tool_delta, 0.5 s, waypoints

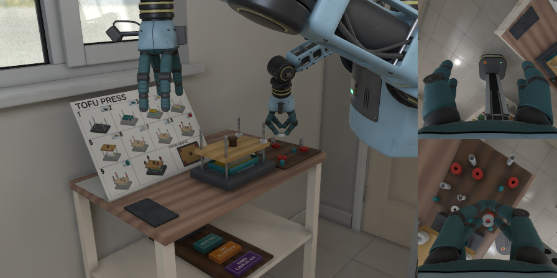R 232 376 1259, 9 94 33, 97 0 -25, 0, tips 19 -6 131, 19 7 130, -19 19 131, -19 -17 131. L -89 142 705, 0 100 0, 10 0 99, 112, tips 19 66 131, 19 -66 131, -19 -66 131, -19 66 131. Base. Camera 489, -1 31 95, 100 3 0

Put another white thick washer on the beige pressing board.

R467388389523500439501t500503499i500497498m500495499r500505499 L500500500 B500500500
